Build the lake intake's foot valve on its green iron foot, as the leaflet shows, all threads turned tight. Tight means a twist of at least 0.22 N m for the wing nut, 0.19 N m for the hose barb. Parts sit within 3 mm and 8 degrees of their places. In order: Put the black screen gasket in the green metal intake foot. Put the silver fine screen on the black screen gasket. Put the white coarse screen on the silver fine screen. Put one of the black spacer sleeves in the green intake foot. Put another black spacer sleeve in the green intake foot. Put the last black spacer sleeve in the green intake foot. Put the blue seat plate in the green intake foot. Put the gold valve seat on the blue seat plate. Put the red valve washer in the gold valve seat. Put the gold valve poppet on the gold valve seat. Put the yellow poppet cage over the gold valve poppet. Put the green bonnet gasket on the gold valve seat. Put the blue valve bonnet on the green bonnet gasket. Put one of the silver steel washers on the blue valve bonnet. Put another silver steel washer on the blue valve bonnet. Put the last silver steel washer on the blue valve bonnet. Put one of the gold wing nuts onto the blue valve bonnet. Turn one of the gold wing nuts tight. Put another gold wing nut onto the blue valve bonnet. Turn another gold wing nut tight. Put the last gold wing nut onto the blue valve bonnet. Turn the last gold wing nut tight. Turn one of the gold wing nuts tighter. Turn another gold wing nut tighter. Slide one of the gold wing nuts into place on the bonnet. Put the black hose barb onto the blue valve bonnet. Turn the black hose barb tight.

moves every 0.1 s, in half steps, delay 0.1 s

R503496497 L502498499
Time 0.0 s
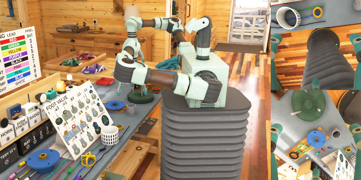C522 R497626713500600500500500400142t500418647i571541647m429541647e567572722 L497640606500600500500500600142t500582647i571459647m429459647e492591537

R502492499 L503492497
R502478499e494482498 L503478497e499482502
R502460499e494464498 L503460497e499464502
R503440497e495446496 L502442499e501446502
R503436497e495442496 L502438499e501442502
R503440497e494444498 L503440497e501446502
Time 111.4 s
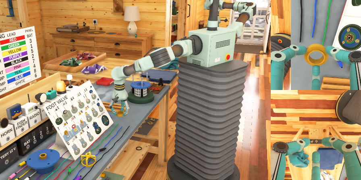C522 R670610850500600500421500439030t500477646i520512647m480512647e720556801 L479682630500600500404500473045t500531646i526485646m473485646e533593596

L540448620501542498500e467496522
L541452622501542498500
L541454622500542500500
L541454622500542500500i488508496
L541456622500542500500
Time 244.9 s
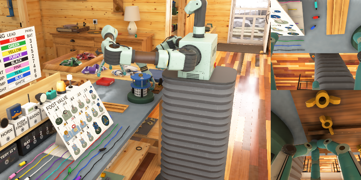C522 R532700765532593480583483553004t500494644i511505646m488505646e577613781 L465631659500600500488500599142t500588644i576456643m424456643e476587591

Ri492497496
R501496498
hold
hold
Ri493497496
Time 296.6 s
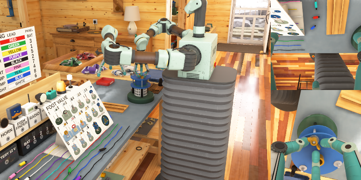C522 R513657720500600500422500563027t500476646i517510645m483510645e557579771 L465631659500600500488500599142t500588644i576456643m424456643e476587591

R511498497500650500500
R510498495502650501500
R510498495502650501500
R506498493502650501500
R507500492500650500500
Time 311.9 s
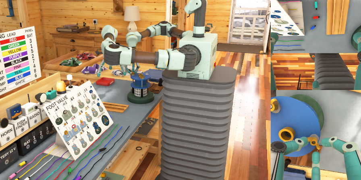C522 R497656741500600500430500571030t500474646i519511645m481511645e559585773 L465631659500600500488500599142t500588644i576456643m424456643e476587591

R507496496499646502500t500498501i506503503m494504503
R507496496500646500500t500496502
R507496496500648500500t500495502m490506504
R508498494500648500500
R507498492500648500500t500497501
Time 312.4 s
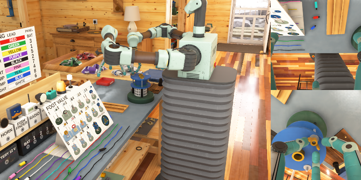C522 R499656740500600500529500596032t500475646i521511646m480512646e560589774 L465631659500600500488500599142t500588644i576456643m424456643e476587591

R505498491500646500500
R503498490502646501500t500498501
R501498490502646501500
R500498492500648500500
R498498491500648500500
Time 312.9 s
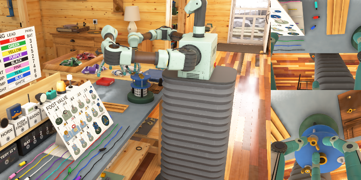C522 R500656739500600500598500520036t500473647i522512647m478513646e560595775 L465631659500600500488500599142t500588644i576456643m424456643e476587591

R498498493500648500500t500501500
R498498493500646500500
R497500495500646500500
R497498495500646500500t500501499
R497498495500648500500
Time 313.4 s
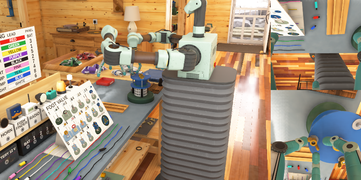C522 R498656737500600500555500417035t500473647i522512647m478513646e559602774 L465631659500600500488500599142t500588644i576456643m424456643e476587591

R497498495500648500500
R497498497500646500500
R496498499500646500500e487540486
R494498498500646500500t500502500
R494498500500648500500
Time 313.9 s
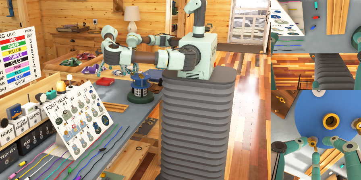C522 R497656737500600500462500407035t500474647i522512647m478513646e557608772 L465631659500600500488500599142t500588644i576456643m424456643e476587591

R495498503500646500500
R497498503500646500500t500502499
R496498505500646500500
R497498503500622500500
R499496502500576500500
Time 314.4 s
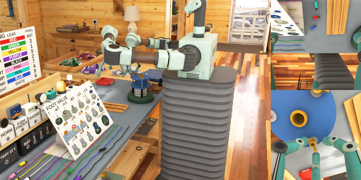C522 R496656738500600500401500489035t500475647i522512647m478513646e556616770 L465631659500600500488500599142t500588644i576456643m424456643e476587591

R501496498
hold
hold
hold
R501496496502472501500t500497500i503502500m497502500
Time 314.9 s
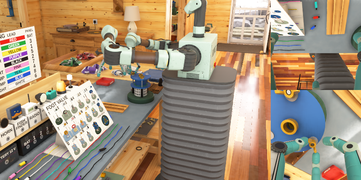C522 R496656739500600500403500523035t500475646i522512647m478513646e556618769 L465631659500600500488500599142t500588644i576456643m424456643e476587591

R502496494500442500500t500496500
R504496493500404500500t500496500
R510498495500378500500
R511496497500362500500m499500500
R512498501500358500500
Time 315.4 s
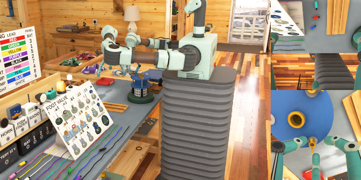C522 R496656738500600500403500476042t500471646i525514647m475515646e556614770 L465631659500600500488500599142t500588644i576456643m424456643e476587591

R510496503500356500500
R507498504500354500500
R505498504500354500500
R504498501500354500500
R502496499500354500500
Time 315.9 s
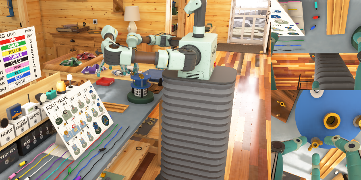C522 R497656739500600501474500403042t500470646i525514647m475514647e558606773 L465631659500600500488500599142t500588644i576456643m424456643e476587591

R502496499500354500500
R502496499500356500500
R502498499500356500500
R502496499500354500500
R502496499500354500500
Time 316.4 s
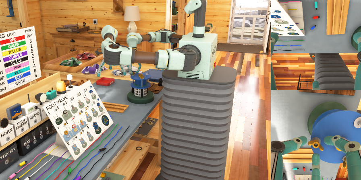C522 R498656739500600500579500439042t500470646i525514647m475514647e559597774 L465631659500600500488500599142t500588644i576456643m424456643e476587591

R501496498500354500500
R501498498500354500500
R501498498500354500500
R502498499500354500500
R502496499500354500500
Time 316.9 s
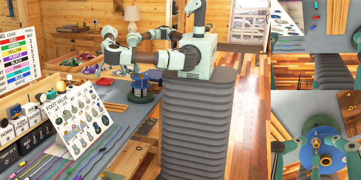C522 R497656739500600500595500531042t500470646i525514647m475514647e559592774 L465631659500600500488500599142t500588644i576456643m424456643e476587591

R502496499500354500500
R502496499500354500500
R502496499500354500500
R502498499500354500500
R502498499500354500500
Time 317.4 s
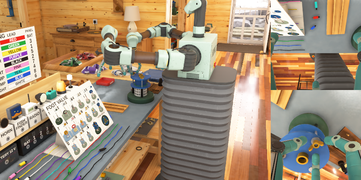C522 R498656739500600500518500598042t500470646i525514647m475514647e558586773 L465631659500600500488500599142t500588644i576456643m424456643e476587591

R502498499500354500500
R500496500500354500500
R499496502500354500500
R497496503500362500500
R498498501500402500500
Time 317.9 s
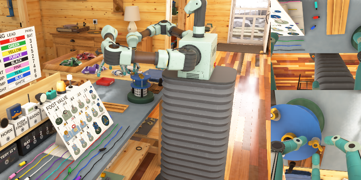C522 R497656739500600500416500554042t500470646i525514647m475514647e558581772 L465631659500600500488500599142t500588644i576456643m424456643e476587591

R500498500500448500500
hold
hold
hold
hold
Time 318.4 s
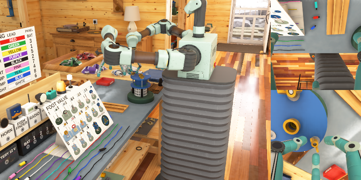C522 R497656739500600500403500524042t500470646i525514647m475514647e558580772 L465631659500600500488500599142t500588644i576456643m424456643e476587591

R498498501500508500500i498499500m501499500
R494498505500518500500t500504499i493496498m506497498
R496498505500540500500t500503500i497499500m503499500
R501498504500564500500t500503500i496498499m504498499
R507498504500598500500t500507498i491495496m508495497
R510496503500624500500t500501500i499499500m501499500
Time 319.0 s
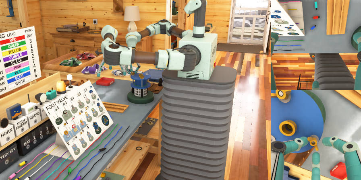C522 R496656740500600500410500543035t500473646i521512646m478513646e558581772 L465631659500600500488500599142t500588644i576456643m424456643e476587591

R512496501500642500500i503502501m498501501
R511496499502648501500t500500501e504528507
R509498496502650501500
R510498495502650501500
R509498492499652502500
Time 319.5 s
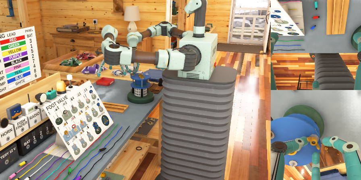C522 R498656741500600500486500599034t500474647i521512646m479512646e559585774 L465631659500600500488500599142t500588644i576456643m424456643e476587591

R509498492499652502500
R507498492500652500500
R505498491500650500500
R503498490500650500500
R503498490500650500500
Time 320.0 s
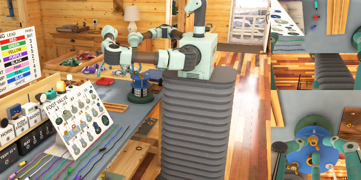C522 R499656739500600500582500557035t500474647i522513646m478512646e560591775 L465631659500600500488500599142t500588644i576456643m424456643e476587591

R500498492500652500500
R500498494500652500500
R500498494500652500500
R498498493500652500500
R498498493500650500500
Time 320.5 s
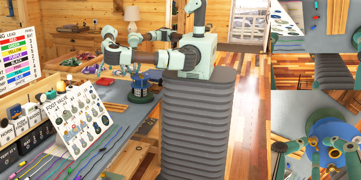C522 R499656738500600500587500451034t500475647i522513646m478512646e560597775 L465631659500600500488500599142t500588644i576456643m424456643e476587591

R497498495500650500500
R497498497500650500500t500500499
R497498497500652500500
R495498496500652500500e486544485
R494498498500650500500
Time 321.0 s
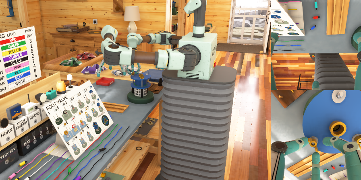C522 R497657737500600500484500401034t500475646i522513646m478512646e558606773 L465631659500600500488500599142t500588644i576456643m424456643e476587591

R494498500500650500500
R495498503500650500500t500501500
R497498503500650500500
R497498503500642500500
R498496501500602500500
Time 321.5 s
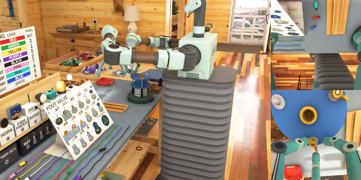C522 R496657738500600500409500459034t500475646i522513646m478512646e557612771 L465631659500600500488500599142t500588644i576456643m424456643e476587591

hold
hold
R501498496t500501500
hold
hold
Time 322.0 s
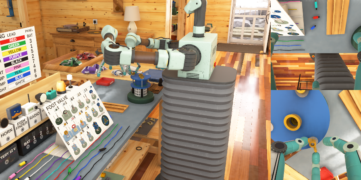C522 R496657739500600500400500503035t500474646i522513646m478512646e556615770 L465631659500600500488500599142t500588644i576456643m424456643e476587591

R501496496500496500500t500499500i502501500m498501500
R501496496500474500500t500496500i504502500m496502500
R504496495500444500500
R508496494500408500500t500496500
R511496497499380502500t500499500
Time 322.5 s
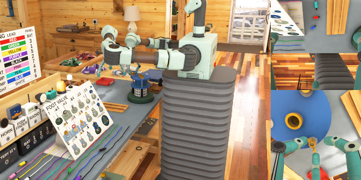C522 R496657738501600500401501490041t500472646i524514646m476514646e556614770 L465631659500600500488500599142t500588644i576456643m424456643e476587591

R513496500499364502500
R512498503500356500500
R507498504500354500500
R505498506500354500500
R503498503500354500500
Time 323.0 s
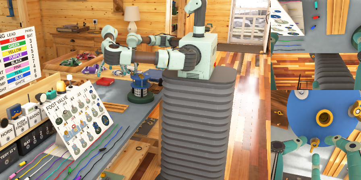C522 R497657738500600500462500408043t500471646i525515646m475514646e558605773 L465631659500600500488500599142t500588644i576456643m424456643e476587591

R504498501500354500500
R502496499500354500500
R502496499500356500500e496476499
R502496499500356500500
R502498499500354500500
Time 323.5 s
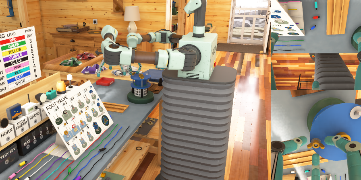C522 R498657739500600500563500422043t500471646i525515646m475514646e559599774 L465631659500600500488500599142t500588644i576456643m424456643e476587591

R502496499500354500500
R502498499500354500500
R502496499500354500500
R501496498500354500500
R502496499500354500500
